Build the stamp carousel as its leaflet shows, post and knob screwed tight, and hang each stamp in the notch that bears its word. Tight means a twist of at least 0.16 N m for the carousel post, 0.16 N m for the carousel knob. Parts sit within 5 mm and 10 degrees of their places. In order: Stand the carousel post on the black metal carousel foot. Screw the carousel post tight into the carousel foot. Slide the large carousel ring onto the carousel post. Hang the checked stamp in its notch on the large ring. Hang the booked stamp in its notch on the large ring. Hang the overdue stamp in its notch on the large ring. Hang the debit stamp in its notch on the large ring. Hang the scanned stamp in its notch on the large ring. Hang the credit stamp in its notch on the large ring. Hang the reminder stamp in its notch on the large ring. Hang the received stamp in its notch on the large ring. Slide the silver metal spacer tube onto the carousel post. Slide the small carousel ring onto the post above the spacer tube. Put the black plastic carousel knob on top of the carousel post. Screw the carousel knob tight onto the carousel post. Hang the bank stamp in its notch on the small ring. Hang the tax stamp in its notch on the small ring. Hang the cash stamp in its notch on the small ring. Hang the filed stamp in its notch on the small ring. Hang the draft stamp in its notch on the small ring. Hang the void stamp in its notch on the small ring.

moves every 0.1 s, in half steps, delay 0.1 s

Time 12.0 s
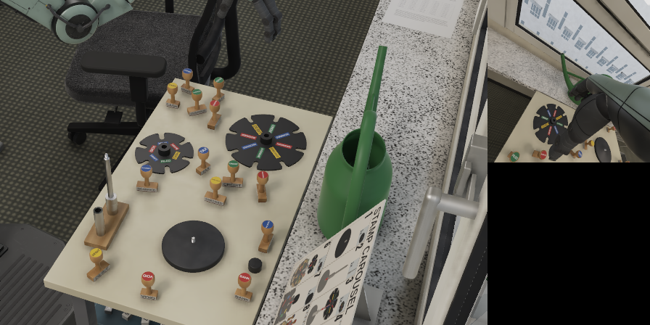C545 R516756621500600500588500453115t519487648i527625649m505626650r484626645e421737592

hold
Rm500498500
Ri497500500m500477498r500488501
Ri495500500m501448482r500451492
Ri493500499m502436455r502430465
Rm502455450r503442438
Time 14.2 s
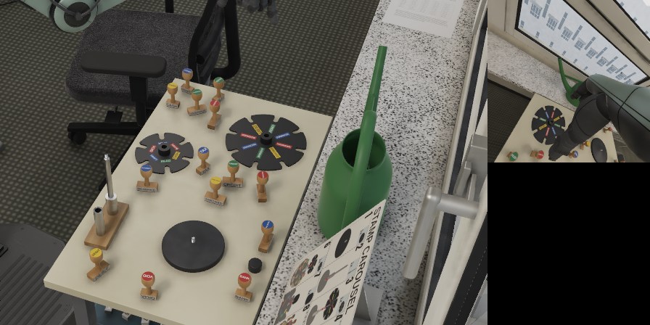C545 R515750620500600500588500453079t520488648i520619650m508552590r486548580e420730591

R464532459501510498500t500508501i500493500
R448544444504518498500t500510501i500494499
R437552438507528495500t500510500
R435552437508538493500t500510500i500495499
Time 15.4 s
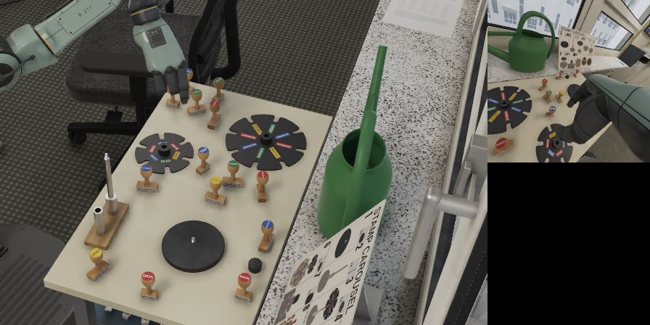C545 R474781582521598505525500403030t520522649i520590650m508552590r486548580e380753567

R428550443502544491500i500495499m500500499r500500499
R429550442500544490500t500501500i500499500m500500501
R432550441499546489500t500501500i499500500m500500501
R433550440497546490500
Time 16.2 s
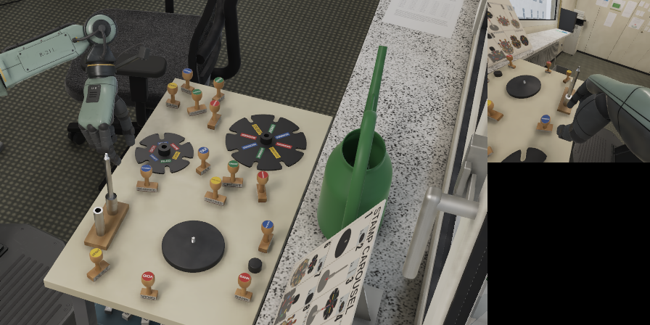C545 R445804554534593484458500409028t520523649i519589650m508552590r487548579e358754554

R459546429497528495500
R469538433497516498500
R480528451
R490516474
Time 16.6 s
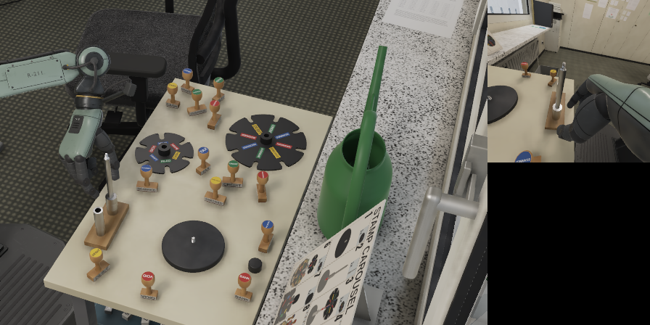C545 R438812539534591478445501416028t520523649i519589650m508552590r487548579e351754553

R497506490
hold
hold
R500500500
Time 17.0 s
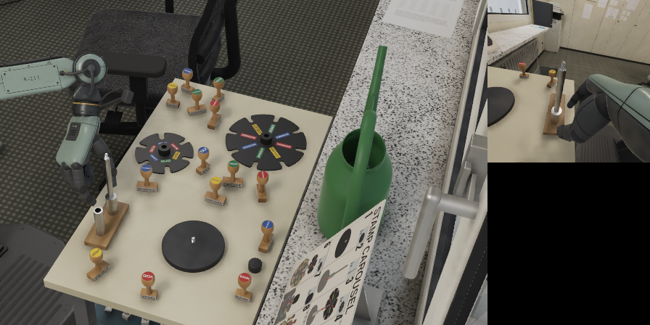C545 R437813538534591478445500416028t520523649i519589650m508552590r487548579e350754553

hold
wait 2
R507502495500502500500t500504500i500496500
R515506491t500507500i501492500
R521508486t500510500i501490500
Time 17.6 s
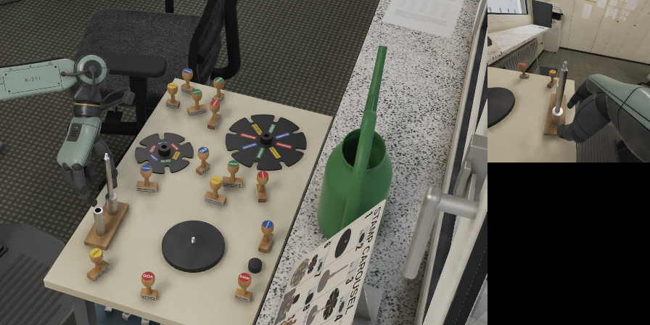C545 R439814537534591478445500417023t520527649i520585650m508552590r487548579e352754554

R522508484t500511500i501489500
R517506488t500511500i501494500
R512504494t500504500i501494500
R505502497t500501499i500496499m500500499
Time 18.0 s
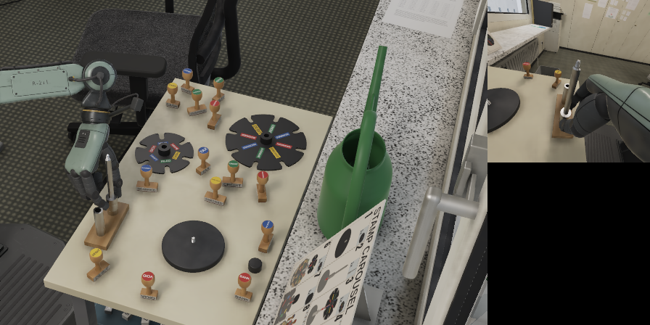C545 R443815534534591478445500417009t520537649i521577651m508552590r487548579e354754555

Rt501506498i501489497m500500497r500500498
Rt501513496i502485495m500499496r500500496
Rt502515495m500500496
Rt502516495i503485495m500500496r500500496
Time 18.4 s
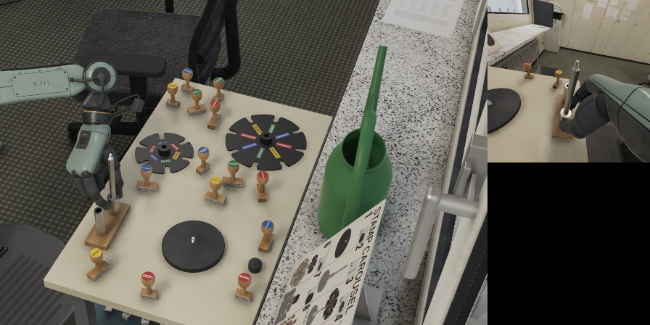C545 R443815534534591478445500417008t519536648i521574650m508552586r487548576e355754555

R500498500m500500496r500500497
R500488500m500500496r500500497
R500476500t502515496m500500496r500501497
R502468501
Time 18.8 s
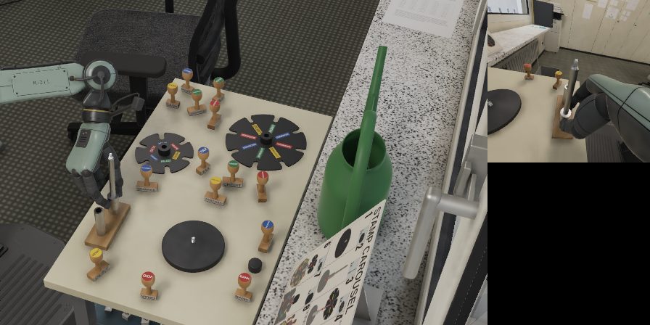C545 R443813534534591478445500417008t519536648i522574650m508552581r487549572e354754555

R506466499500498500500m500500496r500501497
R523464500500490500500
R543464501500478500500m500501497r500501498
R550466501500462500500
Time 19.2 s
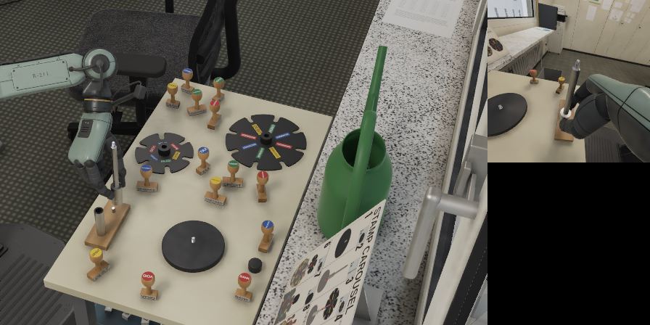C545 R448805534536592481452500412008t519536648i522574650m508553577r486550569e355754555

R548468500498448499500m500501499r500502499
R544472499498440499500
R542474498498440499500
R544476499500440497500
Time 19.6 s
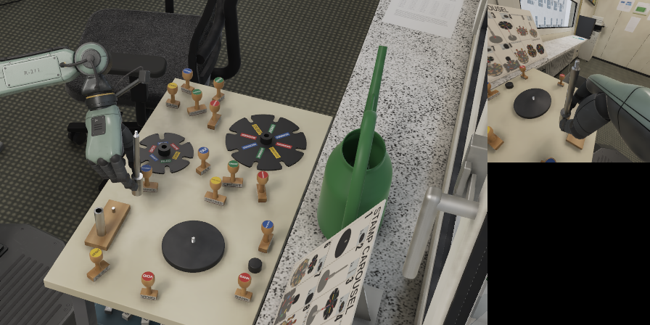C545 R459799535540592497493500400008t519536648i522574650m508554576r486552568e350754555

R546478500501440498500
R543482501500444497500
R543484501500448497500t503516496i501485496r500500499
R540486501500450497500
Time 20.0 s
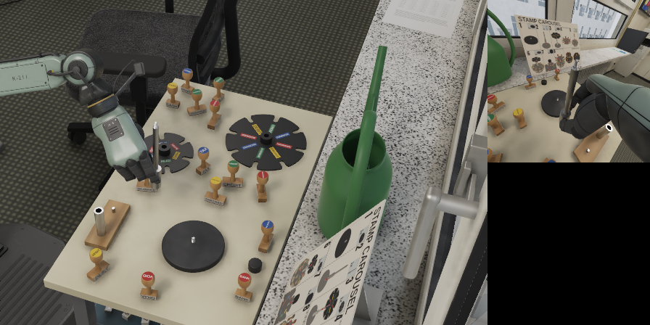C545 R469795536537592515536500407008t519536648i522574650m508554576r486552568e348753558

R540488501500452497500
R540492501501454498500
R542494502501454498500
R543498503501454498500
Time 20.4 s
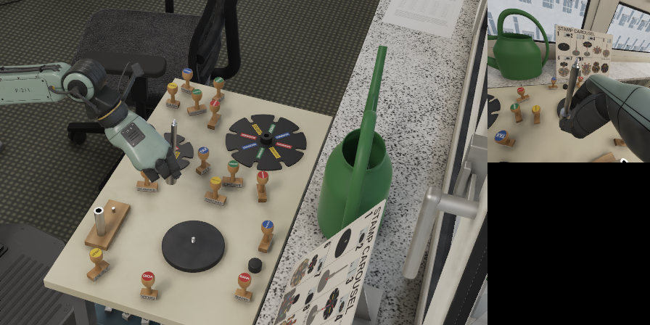C545 R478793536529592527567500426008t520537648i521575651m508554576r486552567e354754559

R543502503501452498500
R544506502501450498500
R546508500501450498500
R543514493500448500500
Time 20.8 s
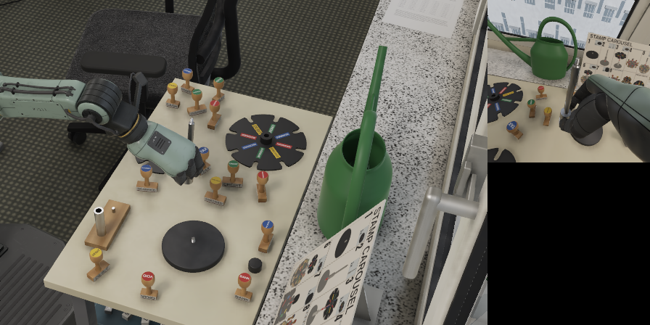C545 R487794537517591536590500456008t520537648i521575651m508554576r486552567e368755555

R541518484500446500500
R532520472501446498500
R521520463501446498500
R511520457502444501500
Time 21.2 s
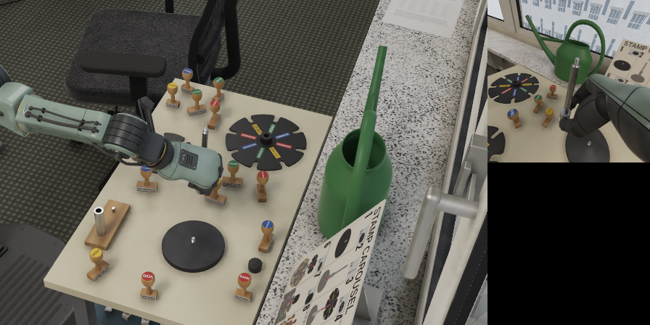C545 R493799532501592540600500497008t520537648i521575651m508554576r486552567e386751545

R505520455502444501500
R501518457500448500500
R496516459500452500500
R492516455500458500500
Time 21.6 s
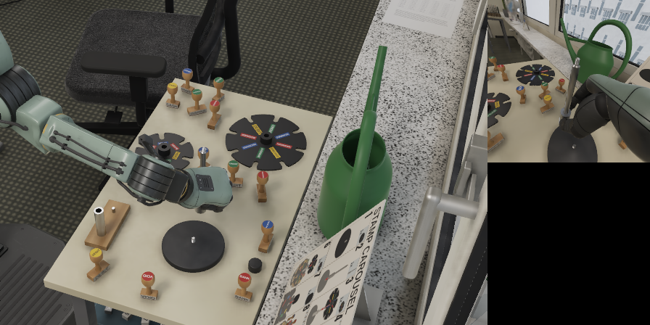C545 R493804522485591538593500537008t520537648i521575651m508554576r486552567e404743531

R486518446500470500500
R485520448500482500500t502514496i503483494
R489518469497492500500
R494514488497498500500
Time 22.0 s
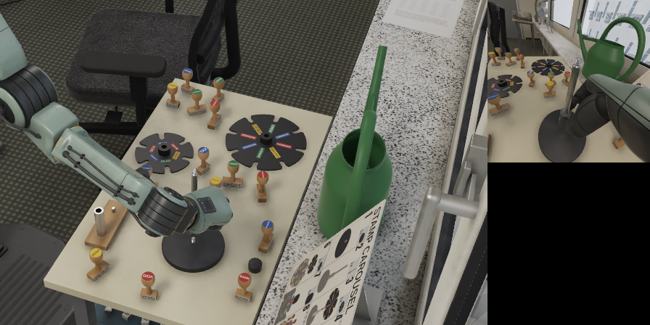C545 R490808512479591535586500552008t520536648i521574650m508554576r486552567e412735522

hold
hold
hold
hold
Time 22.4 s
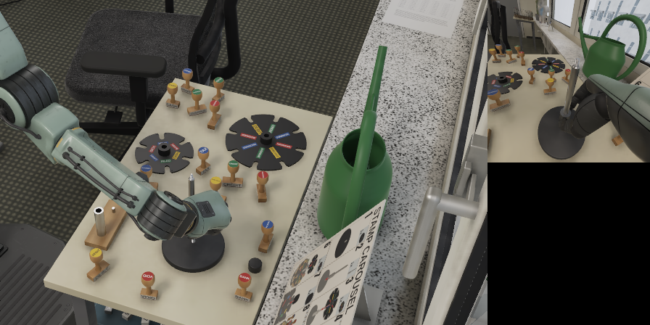C545 R490809512479591535586500552008t520536648i521574650m508554576r486552567e412735521

hold
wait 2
R501502498
R505506497
R504510498
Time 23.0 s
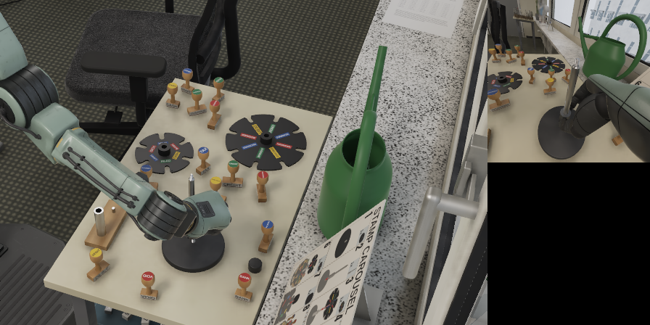C545 R490810512479591535586500552008t520536648i521574650m508554576r486552567e413734521

R501514498
R500514500
R500510500
R500506500
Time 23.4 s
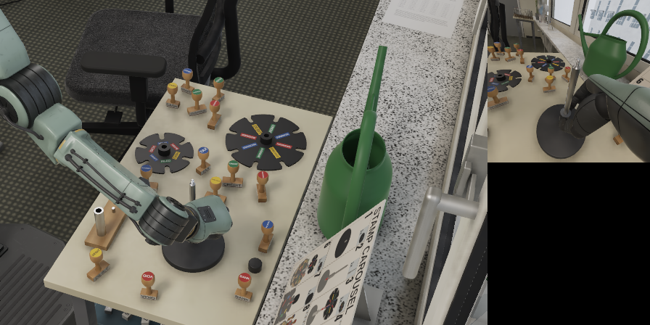C545 R490813512479591535586500552008t520536648i521574650m508554576r486552567e414733520

hold
hold
hold
hold
R498500499500508500500
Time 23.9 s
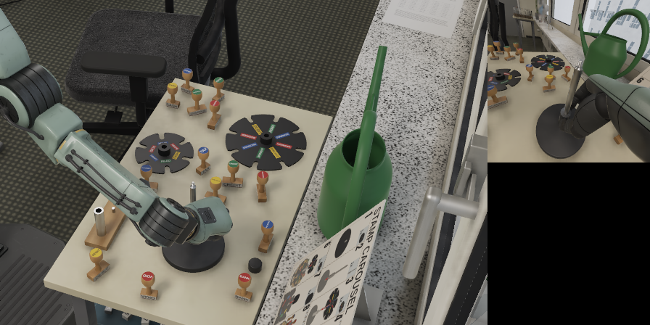C545 R490813511479591535586500552008t520536648i521574650m508554576r486552567e414733520

R497500500500520500500
R496500499500534500500
R496502499500546500500
R494502501500552500500
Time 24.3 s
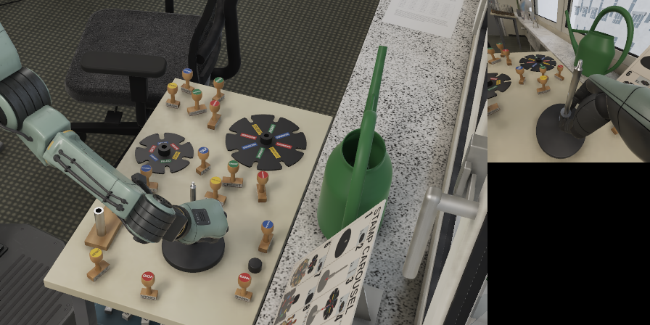C545 R490813511488591539596500530008t520536648i521574650m508554576r486552567e403741526

R494502501500558500500
R494502501500560500500
R495500503500560500500t502515496i502485495
R495502503498560499500
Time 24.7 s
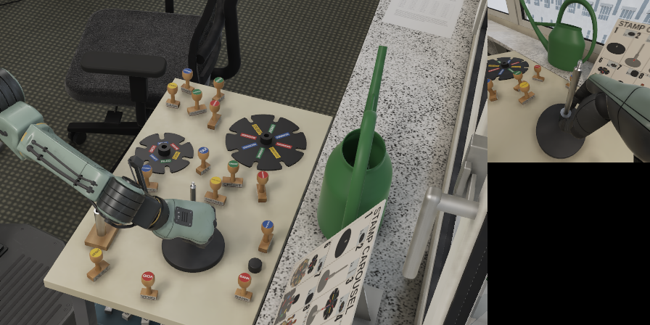C545 R489813511505591541599501485009t519536648i521574650m508554576r486552567e388750539

R496502505498560499500
R496502505500556500500
R498502506500552500500
R498502506498548499500
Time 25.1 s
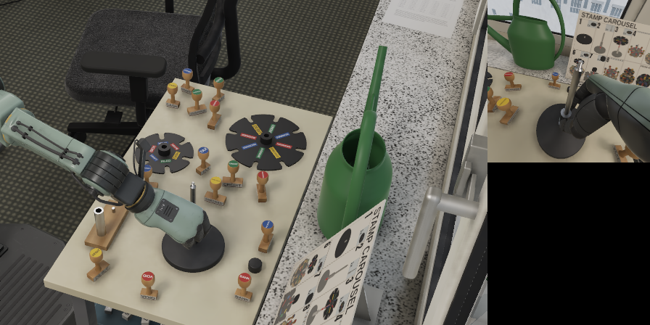C545 R489813511522591535583501445009t519536648i521573650m508554576r486552567e376754549

R499502507498544499500
R501502506498542499500
R501500506498540499500
R502500507498538499500
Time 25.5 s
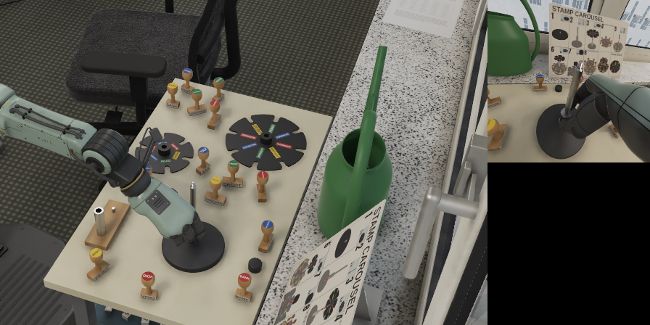C545 R488813512532591525561500421008t519536648i521574650m508554576r486552567e370754554

R503502505500538500500
R502502507500540500500
R502502507500542500500t505515496
R503502505500544500500
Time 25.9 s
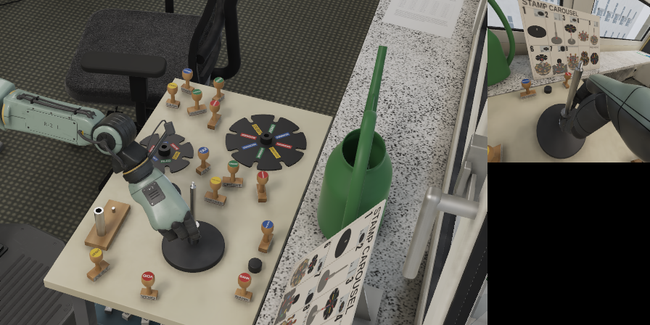C545 R488813512538591514534501406008t518536648i521574650m508554576r486552567e370754555

R505502507500548500500
R505500507500552500500
R507500508499554502500
R507500508499558502500
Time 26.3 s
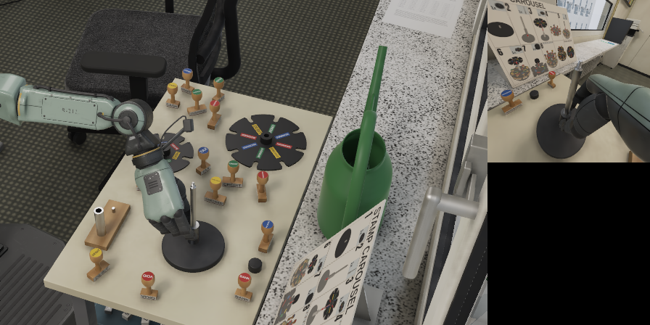C545 R488813512541591499496500400008t519536648i521574650m508554576r486552567e377754555

R508500506500560500500
R508500506500560500500
R509500505499562502500
R509500505500562503500
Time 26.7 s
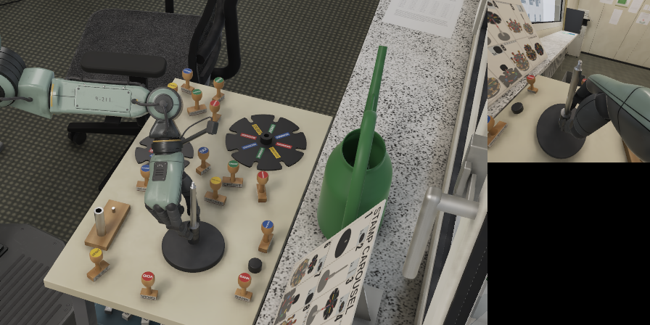C545 R488813513536591480451500413009t519536648i521574650m508554576r486552567e394750556

R510500503502560501500
R510500503502560501500
R509500502502556501500
R508500499502548501500
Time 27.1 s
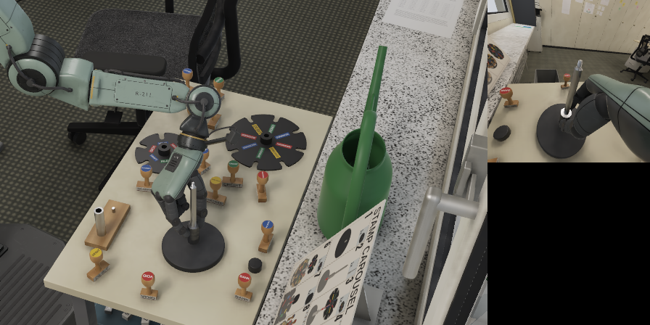C545 R488813514524591466418501443008t519536648i521574650m508554576r486552567e415741556

R507500498500536503500
R505500497500522500500
hold
R504500495502502501500
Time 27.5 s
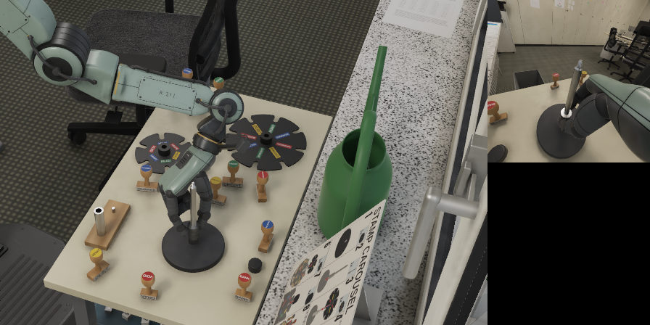C545 R488813514517591463409500459008t519536648i521574650m508554576r486552567e424735555

Rt506515496
R504500495500500500500
R501500498
hold
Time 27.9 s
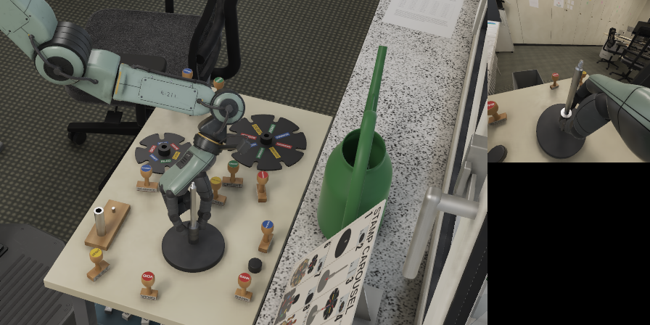C545 R488813514517591463409500459009t520536648i521574650m508554576r486552567e424735555

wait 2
R504500495t503510498i501491498
R505500494500498500500t500502500i500498500
R502500494500490500500t500499500i500501500
R502502494500480500500
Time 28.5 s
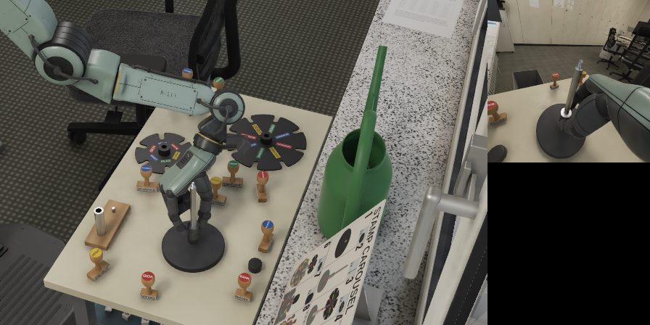C545 R488813514517591463410500457010t519535649i521575651m508554576r486552567e423736555

R501502496500464500500t501499499i500500499
R497500498498450499500t501499500i500500499
R494498498498444499500t501497500i500502500
R495498496498440499500
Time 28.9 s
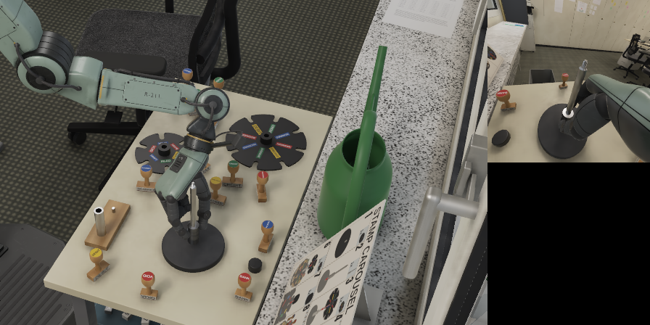C545 R489813513527592470427500432013t520533648i521576650m508554576r486552567e407745556

R498500496498438499500t500498500i500502500m500500501r500500501
R498500496500438497500t499500500i499502500m500500502r500498506
R498500496500438497500m500499508r500497508
R497500495498438499500m500499506r500497508
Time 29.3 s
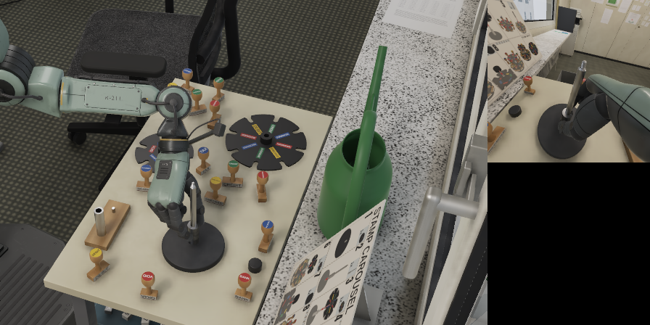C545 R489813513538592486466500406016t520531649i520579650m508553578r487550571e386752556

R498500496498440499500m500497506r500499506
R499500494500442497500m500498505r500500504
R501500496501444498500
R501500496501448498500r500500502
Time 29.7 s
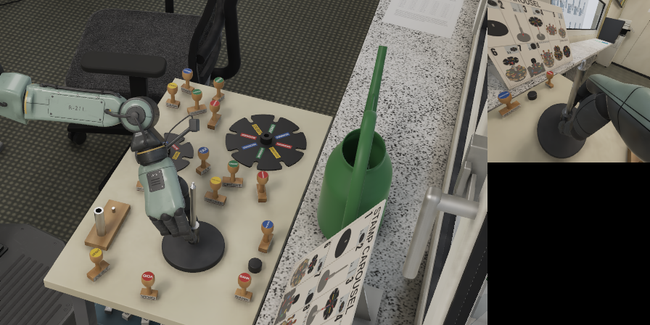C545 R488813513540592504511500401014t520532649i520580650m508550586r487548578e373754555

R501498496500452497500m500501502r500500501
R501500496500456497500
R504498495500460497500
R501500496501462498500m500501501
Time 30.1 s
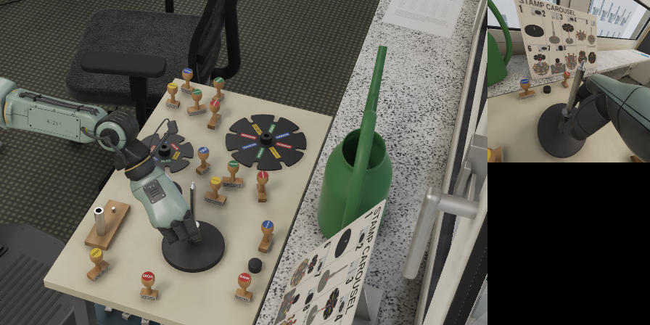C545 R488813512536591518545500411015t520532649i520580650m508551588r487548580e369754555

R501500496500462500500
R502500497500462500500m499501501
R502500497501460498500
R502500497501458498500m500501501
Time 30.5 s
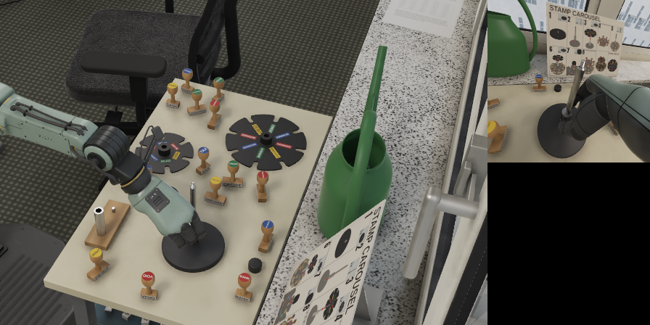C545 R489813512529591528570500428015t520532649i520580650m508552589r487548580e372754553

R502500497500456500500
R505500497500454500500
R505498497500450500500
R504498498500446500500
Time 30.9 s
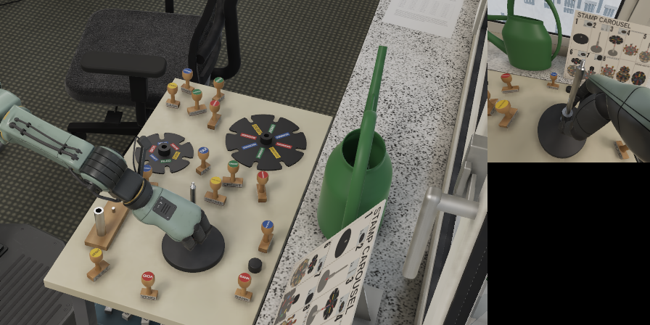C545 R489813512518591537590500457015t520532649i520580650m508553590r487548580e380753546

R504500498500442500500
R504500498500440500500
R506500499500438503500
R506500499500438503500
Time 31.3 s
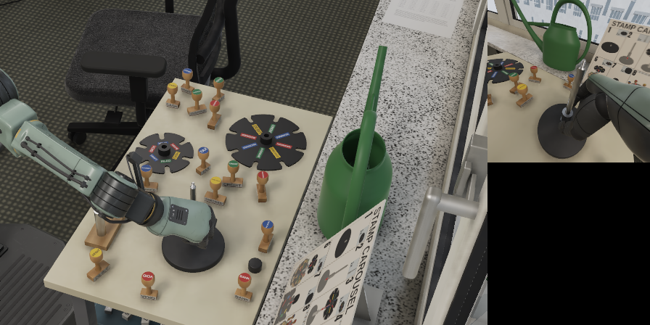C545 R489813512501591541600499500015t520532649i520580650m508553590r487548580e393747534

R506498499500442503500
R504498501499446502500
R503500502500454500500
R503500502502468501500
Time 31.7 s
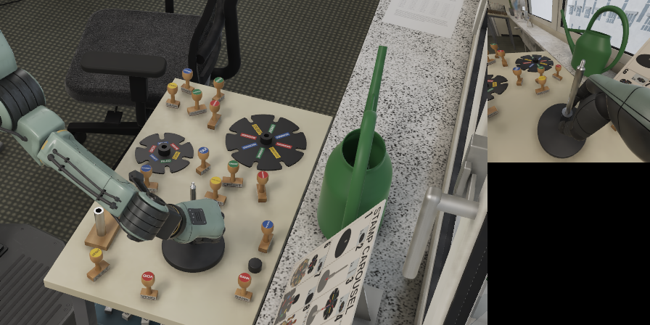C545 R489813512483591537591499542015t520532649i520580650m508553590r487548580e409737522

R502498501499482502500
R500498500
hold
hold
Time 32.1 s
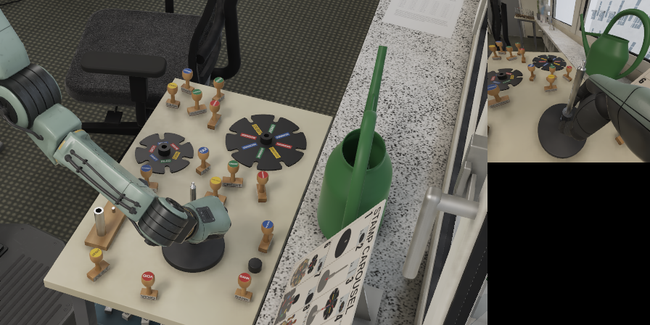C545 R490813512479591535585500553015t520532649i520580650m508553590r487548580e413734520

hold
Rt500503500i501496500
Rt500505500i501495500
R500500500i501495500
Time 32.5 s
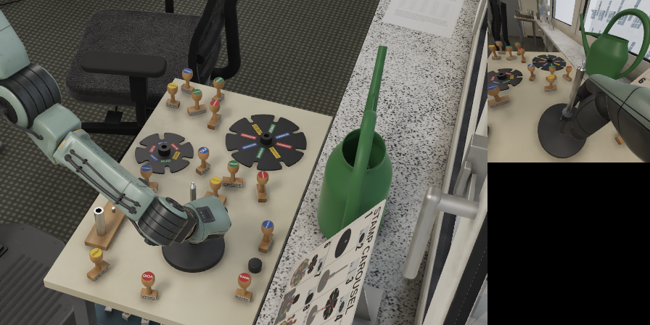C545 R490813512479591535585500552013t520533649i521578650m508553590r487548580e413734520

R501500498t500504500i499500500
Rt499500500i500498500
R500500500500502500500t500504499i501494499m500500498r500500499
R500500500500512500500t500507498i501490497m500499496r500500496
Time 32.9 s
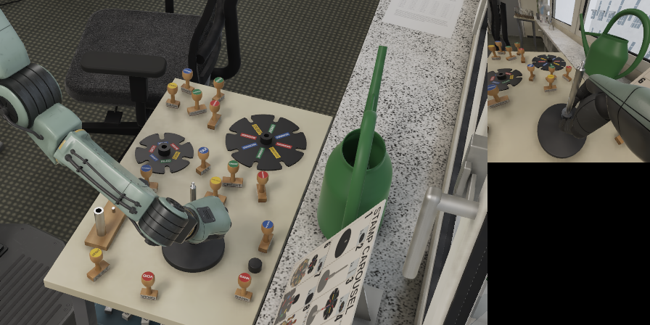C545 R490813512479591535585500552010t520535649i521577651m508553590r487548580e413734520

R498500499502522501500t500508498i501490497
R497500498500534500500t500510498m500500496r500500496
R495500496500546500500t501509498i501491498m500500496r500500497
R494500498501554498500m500500496r500500497
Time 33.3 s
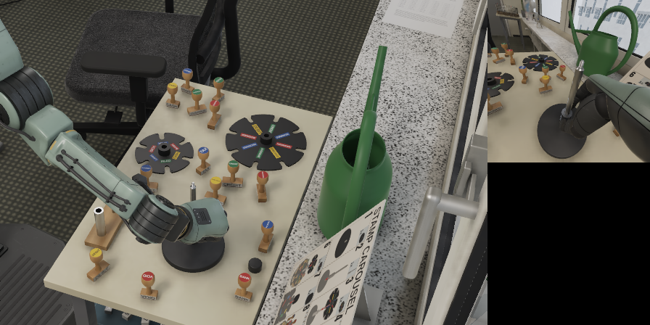C545 R490813512486591538594501533008t519536649i521575650m508552585r487549575e403742527

R496500499500560497500m500500496r500501497
R494500501498562499500
R494500501500560500500m500500496r500501497
R494500501500558500500
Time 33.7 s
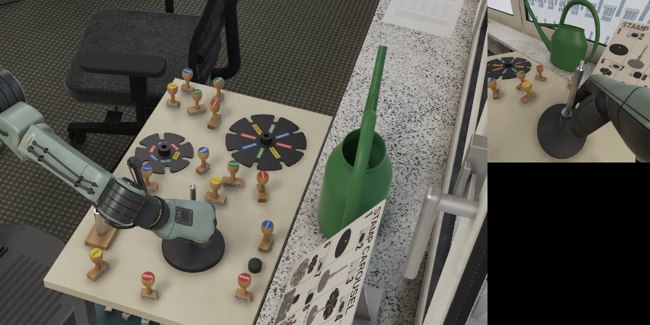C545 R489813512505591541599500488008t519536649i521575650m508552580r487549571e386751540

R496500502500558500500m500500497r500501497
R496502502500556500500
R496502502498552499500t502509498m500501498r500501498
R498500503498546499500
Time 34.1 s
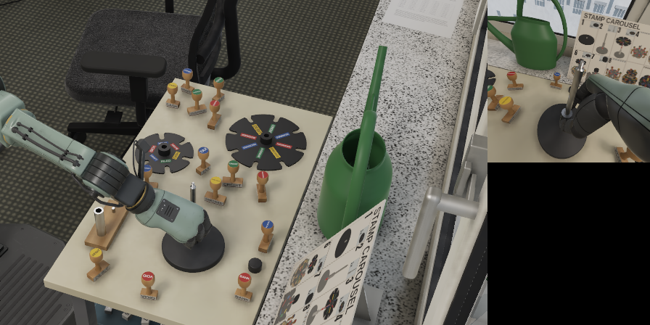C545 R489813512521591535585501447009t519536649i521575650m509552577r486551568e375754550

R498500503500542500500
R498500503500540500500
R498500503500538500500
R499500504500538500500
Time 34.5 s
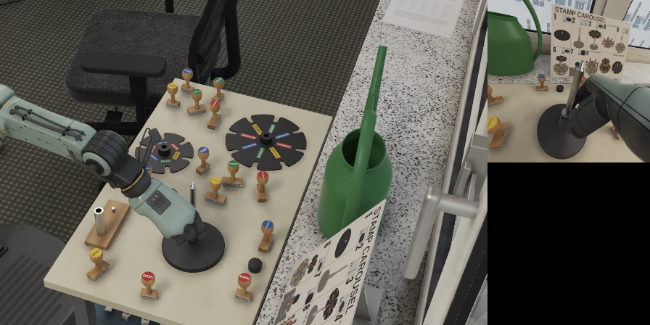C545 R489813512532591526563500423009t519536649i521575650m509553576r486551567e370754554

R499500504500538500500
R499502504500540500500
R499502504500542500500
R499500504502544501500
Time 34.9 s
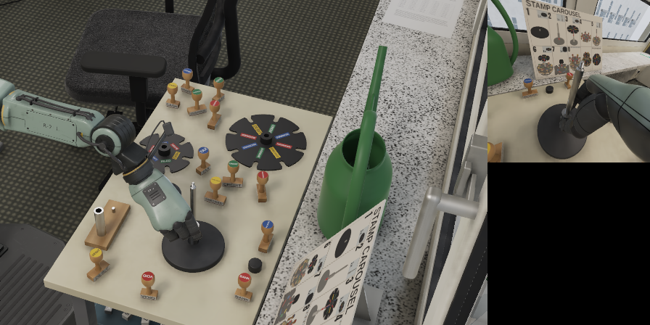C545 R488813512538591515537500407009t519536649i521575650m509553576r486551567e370754555

R502502504502548501500
R502500504499554502500
R501500506499558502500
R503502505502560501500
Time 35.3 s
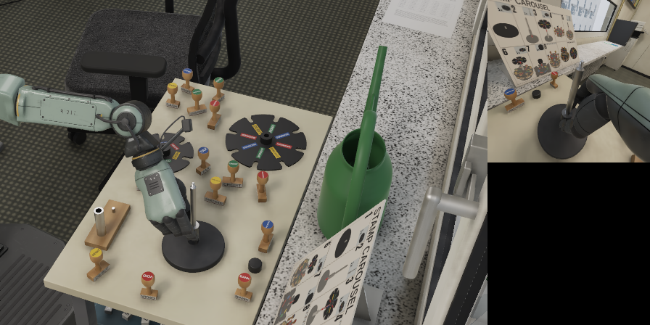C545 R488813512542591499499500400009t519536649i521575650m509553576r486551567e378754555

R503500505502562501500
R503500505500562503500
R505500504500562503500t504510498m500501500r500501500
R505500504503562502500
